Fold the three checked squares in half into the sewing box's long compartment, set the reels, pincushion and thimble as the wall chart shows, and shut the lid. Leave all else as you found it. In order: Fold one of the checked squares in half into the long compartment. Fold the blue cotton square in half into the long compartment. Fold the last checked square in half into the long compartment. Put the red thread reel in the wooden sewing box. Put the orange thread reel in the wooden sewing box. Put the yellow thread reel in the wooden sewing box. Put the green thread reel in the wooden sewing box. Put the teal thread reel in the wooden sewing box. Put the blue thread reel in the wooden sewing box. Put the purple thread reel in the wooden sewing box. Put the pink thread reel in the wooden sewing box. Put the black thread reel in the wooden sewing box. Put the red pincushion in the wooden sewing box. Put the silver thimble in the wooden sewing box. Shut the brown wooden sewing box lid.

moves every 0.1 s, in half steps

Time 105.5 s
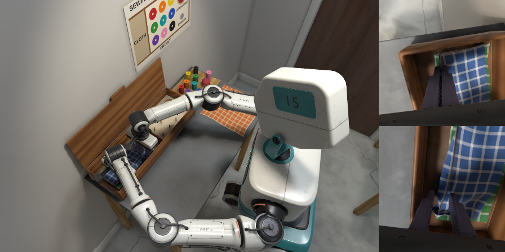C555 R454769401497600503417496556030e525703429 L431769371487599509418484555002e483705303

R500512500
R500508500
hold
R498502499
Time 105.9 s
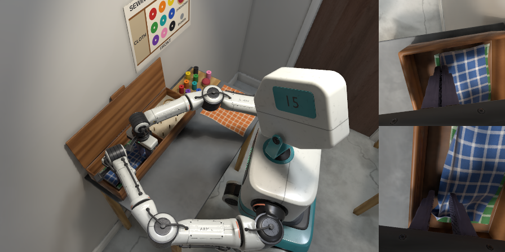C555 R454771401497600503417496556030e525704430 L431769371487599509418484555002e483705303

hold
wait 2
R499500502500500500496
hold
R499500502501500503500
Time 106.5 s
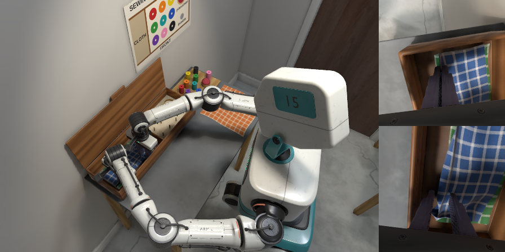C555 R454771401497600503417496556030e525704429 L431769371487599509418484555002e482705303

R498500503
R499498504502500501496
hold
R500500500500500500496
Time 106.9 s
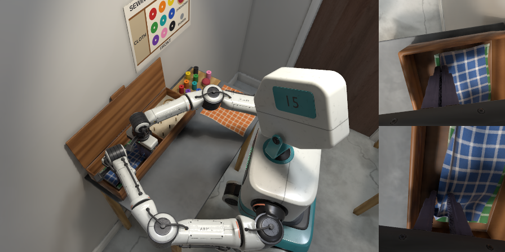C555 R454771402496600504417494556022e525703430 L431769371487599509418484555002e482705303

hold
R500500500500500500496
hold
R500500500500500500496
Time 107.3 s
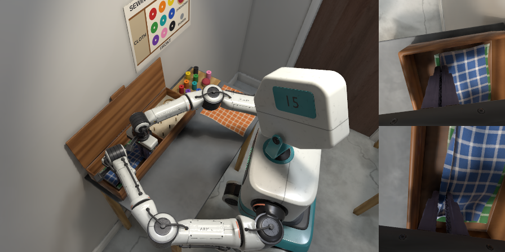C555 R454771402496600503417495556014e525703430 L431769371487599509418484555002e482705303

hold
R503500502500500500497
R504500505
R503498509500500500504
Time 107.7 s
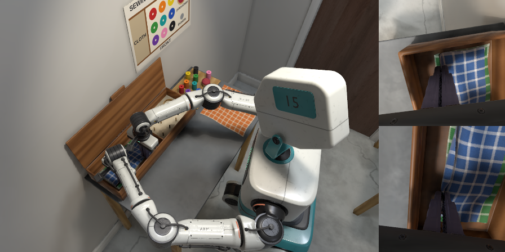C555 R454771402496600503417494556005e525703431 L431769371487599509418484555002e482705303

R505500511
R506500509
R506498509
R506498509
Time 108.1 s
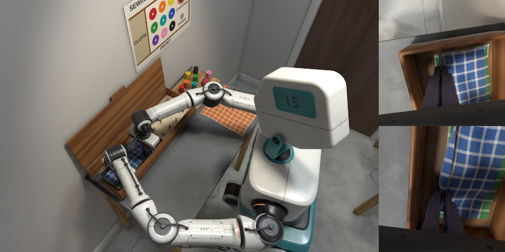C555 R455771404496600503417494556007e526703435 L431769371487599509418484555002e483705303

R506500509
R506500509
R505500511
R506500509
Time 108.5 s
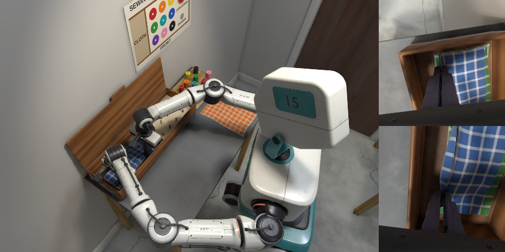C555 R456770406496600503417494556007e527702438 L431769371487599509418484555002e483705303

R506500509
R506498509
R506498509
R506500509
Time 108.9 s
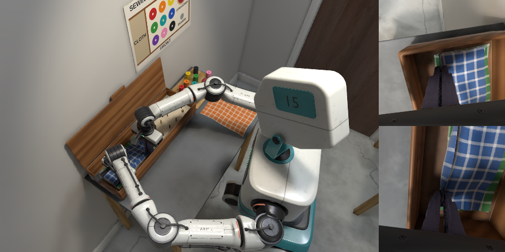C555 R458770408496600503417494556007e528702441 L431769371487599509418484555002e483705303

R506500509
R505500511
R506500509
R506500509
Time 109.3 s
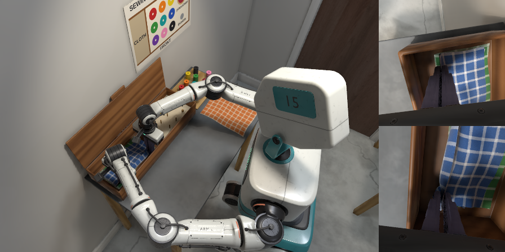C555 R459770410496600503417495556007e529701443 L431769371487599509418484555002e482705303

R503498507
hold
R500500500
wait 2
R501500498500500500497
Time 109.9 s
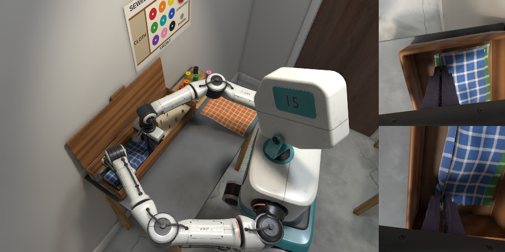C555 R459770411496600503417495556007e529701444 L431769371487599509418484555002e483705303

hold
R500500500
hold
hold
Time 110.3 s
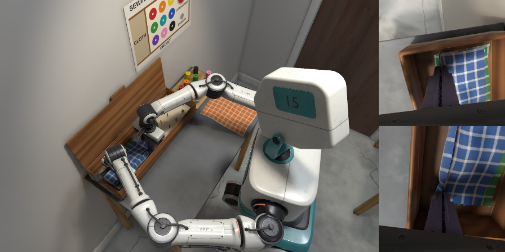C555 R460770411496600503417495556002e529701444 L431769371487599509418484555002e483705303

hold
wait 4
R499496502 L497498501
R495494504501500503500 L496494502
R493490503504500505500 L495490504501500503500
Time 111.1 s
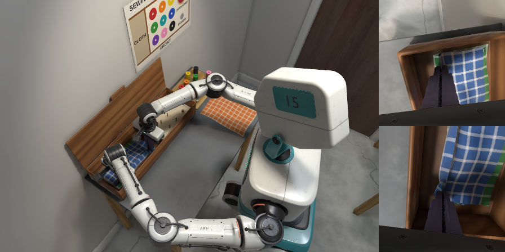C555 R459769412494600504417493556002e529701444 L431768371487599509418484555002e483705303

R494488505505500506500 L494488505502500504500
R491484506504500508500 L492486504502500504500
R490482508504500508500 L489484505502500504500
R487480508506500509500 L488482507504500505500
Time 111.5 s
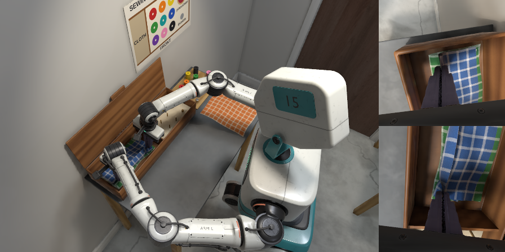C555 R457766413489599508418486555002e530698445 L429765372483598511418480554002e483704304

R486478510506500509500 L487480508504500505500
R486476510508500510500 L484478509504500505500
R483476510507500512500 L483476510504500508500
R482474509507500512500 L483474510504500508500
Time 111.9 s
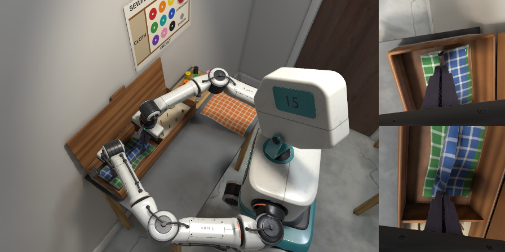C555 R454761415482597512419478554002e531695445 L426761374479597514419475554002e483702304

R482474512508500510500 L483474510505500506500
R482476512506500509500 L482476512505500506500
R480474511504500508500 L481478514503500507500
R481474514505500506500 L481476514503500507500
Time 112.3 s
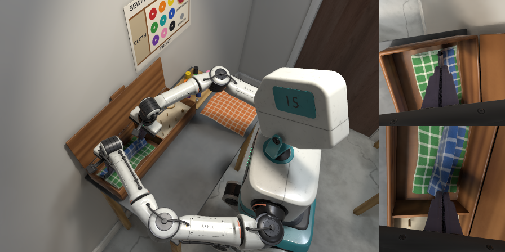C555 R450755418475595517421470553002e531692445 L422755377475595517421470553002e483701306

R481478514505500506500 L481476514504500508500
R481478514505500506500 L480476511504500508500
R482478512503500507500 L482478512504500505500
R483480510503500507500 L482480512504500505500
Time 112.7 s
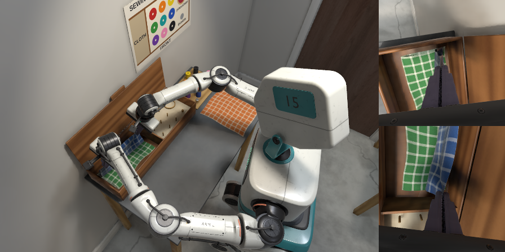C555 R445749421470593520423464552002e531690443 L417749380470593520422464552002e483699308

R483482510504500505500 L485482511504500505500
R484484509 L486484510502500504500
R486484510502500504500 L486484510502500504500
R486486510502500504500 L487486508502500504500
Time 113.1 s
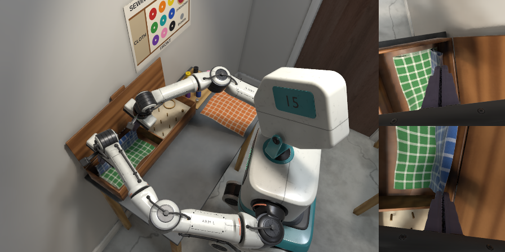C555 R442746423467592522424461551002e531689442 L414746382467592522424461551002e484698311

R487486508502500504500 L488486507502500504500
R489488505 L488488507
R491490506502500501500 L490490508501500503500
R491492506502500501500 L491492506
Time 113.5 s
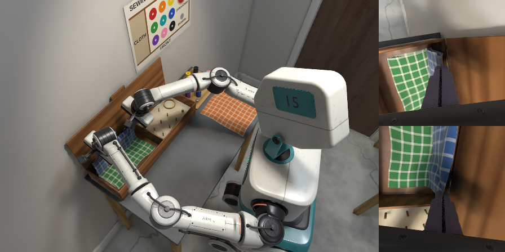C555 R440743424466591523424459551002e531689440 L412744384466591523424459551002e484697314

R492492504 L492492504502500501500
R494492505501500503500 L494492505502500501500
R495494504 L493494503
L496496502
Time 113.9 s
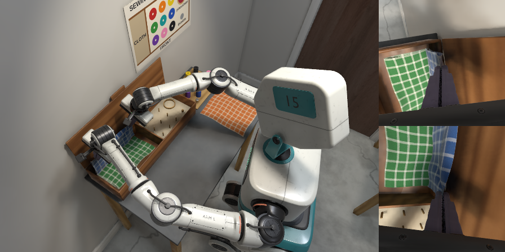C555 R438742426465591524425458551002e530689439 L410742384465591523425458551002e485697316

hold
R500500500
hold
hold
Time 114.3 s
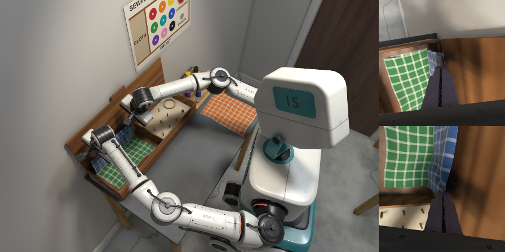C555 R438742425465591524425458551002e530689439 L410742385465591523425458551002e485697316

hold
hold
R499504502 L497504501
R496508502 L496508502
R494512505 L495512504
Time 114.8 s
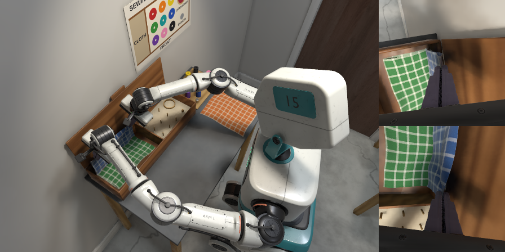C555 R438743426465591524425458551002e530689439 L410743385465591523425458551002e485697317

R497514505 L494514501
R502518501 L499518497
R505518496 L506520495e496498485
R513516492499500497500e503496507 L511518491498500499500e498498482
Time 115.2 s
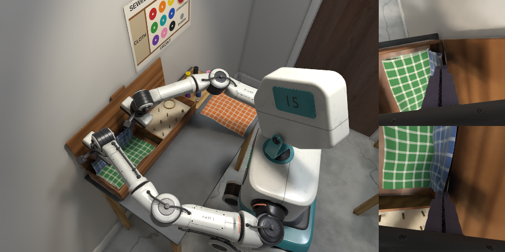C555 R438746426465591524425458551002e530691440 L410747385465591523425458551002e484698315

R518514491498500496500 L515514489498500496500
R518514488 L518514488
R518516488498500496500 L521516487498500496500
R518516488498500496500 L519516486498500496500
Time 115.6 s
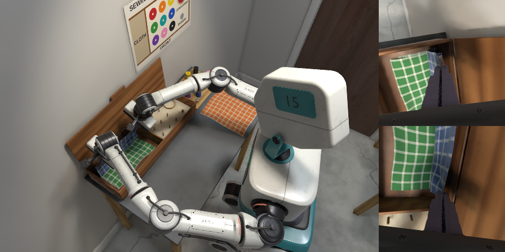C555 R442750423467592522424460551002e531690442 L414750382467592522424461551002e484699310

R518516488498500496500 L518516488498500496500
R517518490498500496500 L517518490496500495500
R517518490496500495500 L515518489496500495500
R517518490496500495500 L517518490496500495500
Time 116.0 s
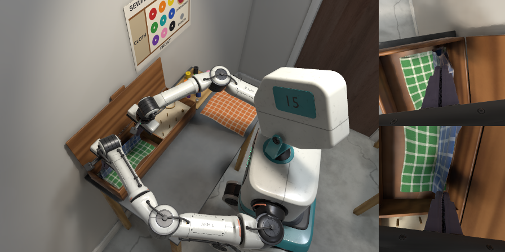C555 R446754421470593520423464552002e531691444 L417754379470593520422464552002e483701307

R517518490496500495500 L517518490496500495500
R517518490497500493500 L517518490497500493500
R515518489497500493500 L515520489497500493500
R515520489496500495500 L515520489496500495500
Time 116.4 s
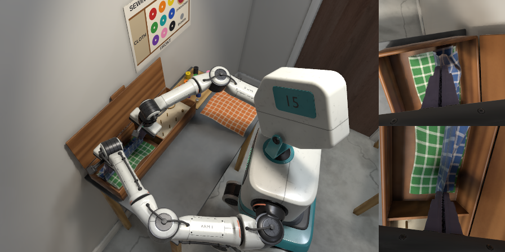C555 R449758418474595518421468553002e531692445 L421758377474595517421469553002e483702305

R516520491496500495500 L514518490496500495500
R516518491496500495500 L514518490496500495500
R515518489495500494500 L515520489496500495500
R514520490496500492500 L514520490495500494500
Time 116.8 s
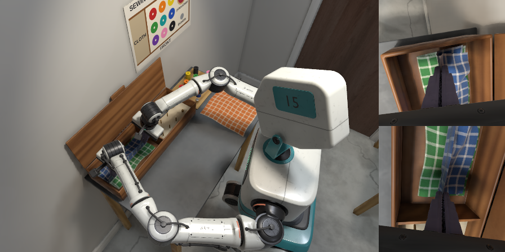C555 R453762416478596515420473554002e531694446 L424762375478596515420473554002e483704304

R514518490497500493500 L514518490496500492500
R513518492496500495500 L513516492497500493500
R512516493496500495500 L513516492496500495500
R510514492498500496500 L510514492
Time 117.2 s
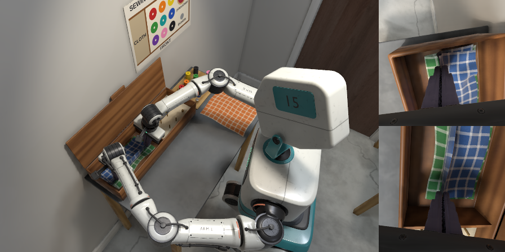C555 R455766414482598512419478554002e531696446 L427766373482598512419479554002e482705304

R510512492498500496500 L509512494498500496500
R509510494498500496500 L509510494498500496500
R507510497498500496500 L508510496498500496500e501498498
R507508497 L505510496e500496500
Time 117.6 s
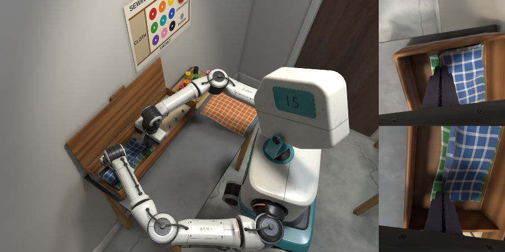C555 R457768413485598511418482555002e530698447 L429769371485598510418482555002e482706303

R505506496498500499500 L504506498498500499500
hold
hold
hold
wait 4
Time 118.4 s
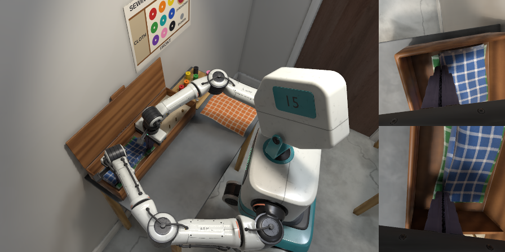C555 R458769412485598510418482555002e531698447 L430769371485598509418483555002e482705303

R502498501499500497512 L501500498499500497512
R503498499498500496500 L504500498
R505500496498500496500 L505500496498500496500
R506502495496500495500 L505500496496500495500
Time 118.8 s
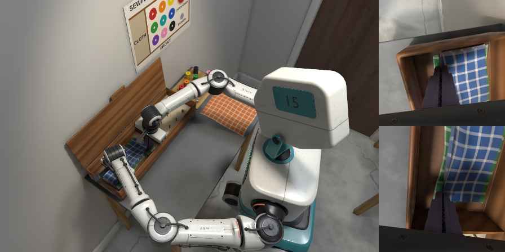C555 R458769412488599509418485555008e530698446 L430769371487599509418485555008e482705304

R506502495495500494500 L508500496495500494500
R509500494496500492500 L509500494493500493500
R512500493494500491500 L510500492494500491500
R513500492492500490500 L510500492495500489500
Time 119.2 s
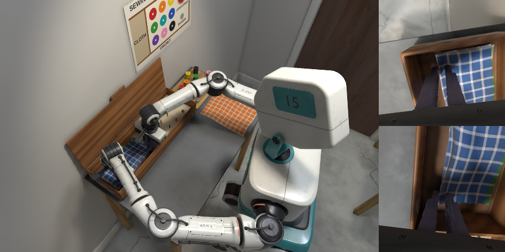C555 R460769411493600505417492555014e530699446 L432769369493600504417492555014e483705307

R512496493493500488500 L513498492492500490500
R511492491495498489500 L512492493492500490500
R506486495496500495500 L506484495
R503478499 L503478499
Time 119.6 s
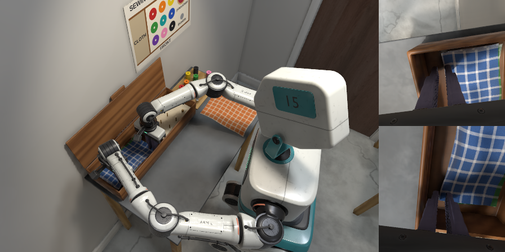C555 R463767409500600500417500555014e529700444 L434767368500600500417500556014e483705310

R502474501 L500474500
R500474500 L500474500
R498474499 L500474500
R498472499 L500474500
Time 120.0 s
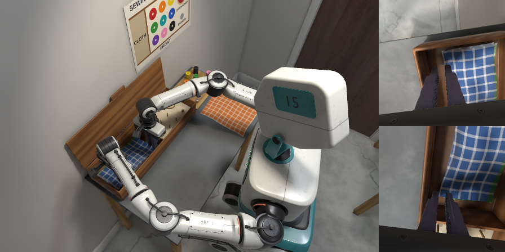C555 R463761409500600500417500556014e530697444 L435762368500600500417500556014e483702311

R500474500 L500474500
R500476500 L500476500498500499500
R500478500 L500478500
R502478501 L500478500
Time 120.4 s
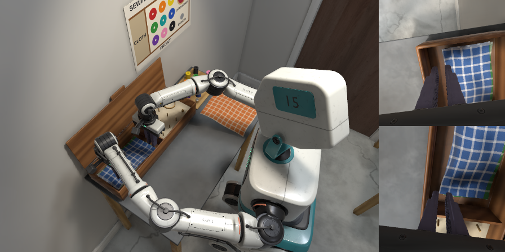C555 R463756409500600500417500556014e530695443 L435756368500600500417500556014e484700313

R500480500 L500480500
R500482500 L500482500
R500482500 L500482500
R500482500 L500482500
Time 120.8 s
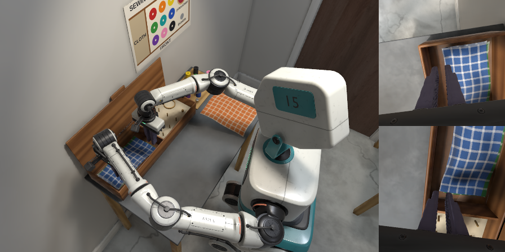C555 R463752409500600500417500556014e530693442 L435752368500600500417500556014e484698313

R500484500 L500484500
R500486500 L500486500
R500488500 L500486500
R500488500 L500488500
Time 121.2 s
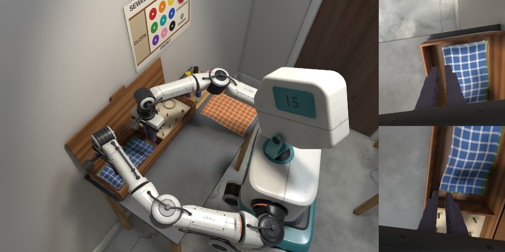C555 R463748409500600500417500556014e530691441 L435748368500600500417500556014e485696314

R500488500 L500490500
R500490500 L500490500
R500492500 L500492500e503488502
R500492500 L500492500
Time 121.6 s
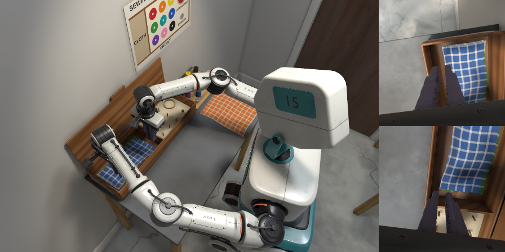C555 R463746409500600500417500556014e530690440 L435746368500600500417500556014e485694315

hold
hold
hold
hold
R502500504500498500537 L505500503500500500537
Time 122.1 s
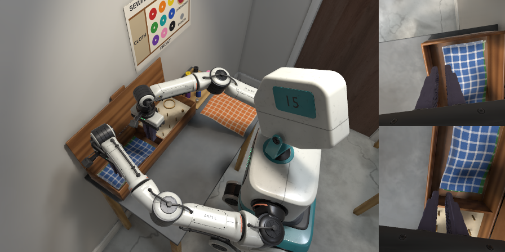C555 R463745409500600500417500556014e530690440 L435746368500600500417500556014e485694315

R506500509 L512500508500498500500
R511500515500496500500 L517500511500496500500
R515500520500494500500 L521500515500494500500
R518500527500492500500 L530502520500492500500
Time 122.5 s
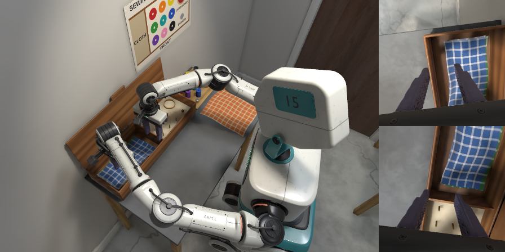C555 R465745413500600500415500553051e532690445 L438746370500600500415500553051e485694314

R522500532500492500500 L536502525500492500500
R526500537500492500500 L541500528500490500500
R529502542498490499500 L546500532501488498500
R535502548499486497500 L554500537501488498500
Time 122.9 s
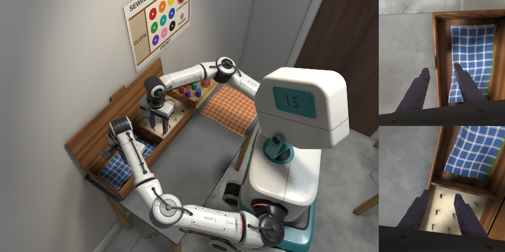C555 R472746422500600500411500546051e537689455 L449746377500600500411500545051e485694313

R539502553501486498500 L559502541500486500500
R543500558500484500500 L564502544500484500500e504490515
R545500562500484500500e546498556 L569500547501484498500e506488519
R544500564501484498500e545498550 L570500546501484498500e506490523
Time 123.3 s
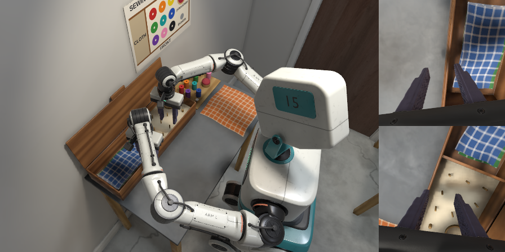C555 R480746434499600500407499536051e546690468 L462746386500600500406500535051e486692316

R541500560499484497500e546502546 L569502545500484500500
R541502557498484499500 L564502544500486500500
R540502554500486500500 L563500543499486497500
R535502551501486498500 L558500540499486497500
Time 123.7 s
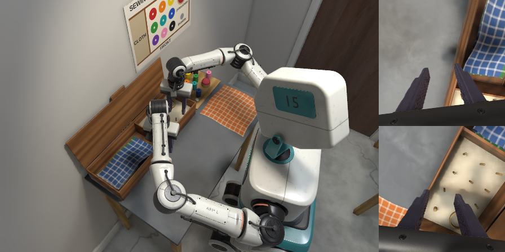C555 R490746448499600500403499523051e557691478 L478746397500600499403500523051e488691323

R533500547501488498500 L553502536500488500500
R533500544501488498500 L548500533500488500500
R529500542500488500500 L546500532501488498500
R527502538500490500500 L543500529501490498500
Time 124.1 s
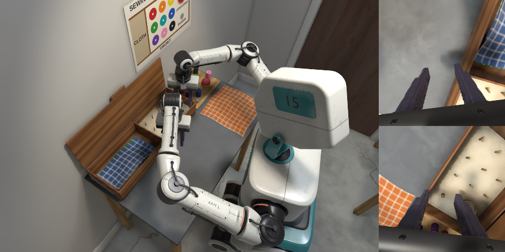C555 R497746458499600500401499514051e565693484 L489747404500600500401500514051e490690330

R525502534501492498500 L540502527500492500500e513490521
R522500532501492498500 L535500524500492500500
R521500529500492500500 L531500521500492500500
R517500524500494500500 L528500519501494498500
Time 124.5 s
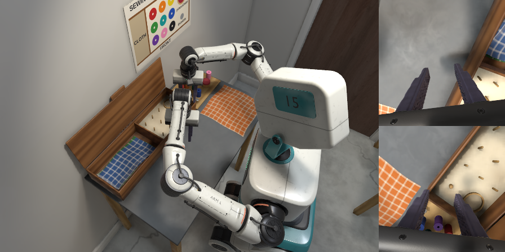C555 R502747464500600500400500507051e572694487 L497747410500600499400500507051e493688335

R514500522501494498500 L525500517501494498500
R512500518 L520502514
R511502515500496500500 L518502512500496500500
R508500513 L513500509
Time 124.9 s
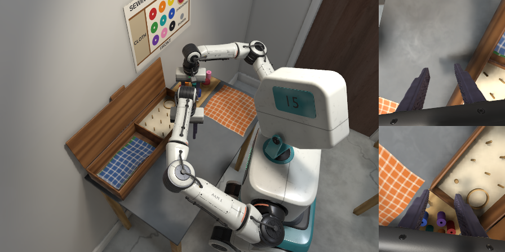C555 R505747468500600500400500504051e575695489 L501747412500600500400500504051e494688338

R506500509500498500500 L508500506500498500500
R502500504 L505500503
hold
hold
hold
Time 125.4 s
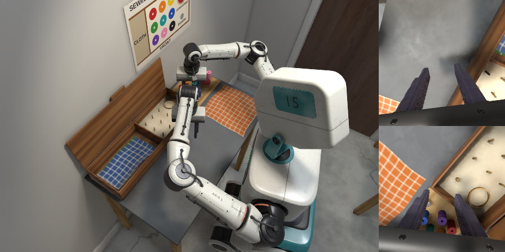C555 R505747469500600500400500503051e576696489 L502747413500600500400500503051e495688339

B499500497
B499500487
R502500501 B500500473
B500500460
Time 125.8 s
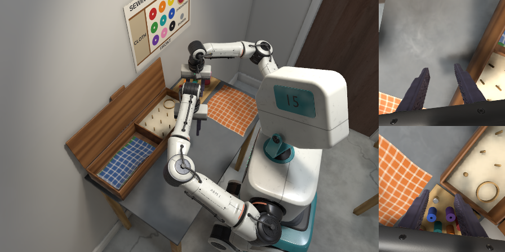C555 R512747474500600501400500509051e582696490 L505747418500600500400500509051e494688343

R503500502 L502500501 B500500448
B500500439
R502500501 L502500501 B500500433
B500500429
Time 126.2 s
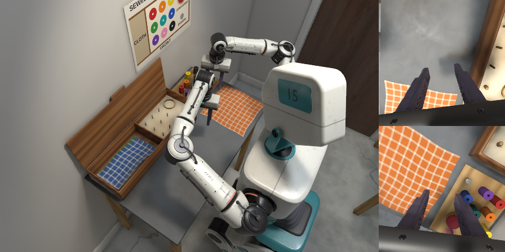C555 R537747487500600500404500528051e607696489 L519747434500600499404500528051e494688361

B500500428
B500500431
B500500436
B500500443
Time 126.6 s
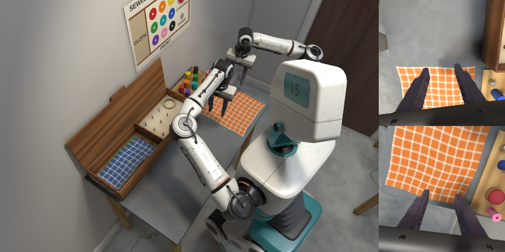C555 R565747496500600500412500548051e635696483 L537747447500600499412500548051e497688382

B500500452
B500500464
R498500499 B500500478
L498500499 B500500491
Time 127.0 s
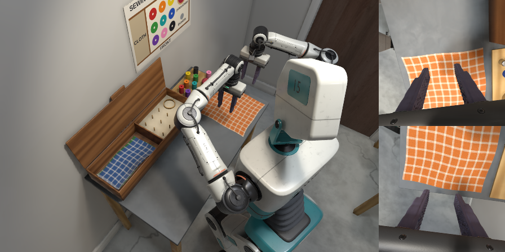C555 R579747498500600500417500556051e649696478 L546747452500600499417500556051e501688393

R496500499
hold
hold
L500500500
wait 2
